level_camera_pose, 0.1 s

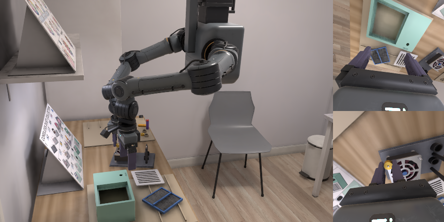R -231 761 1464, 0 100 -1, 100 0 -8, 23. L -133 615 1055, 0 100 0, -41 0 91, 94. Base. Camera 1653, 1 36 93, 100 -2 0
R442690616500600499600500492023 L467654514500600500459500591094 B500500500

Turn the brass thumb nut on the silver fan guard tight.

R442690616499600500587500451013
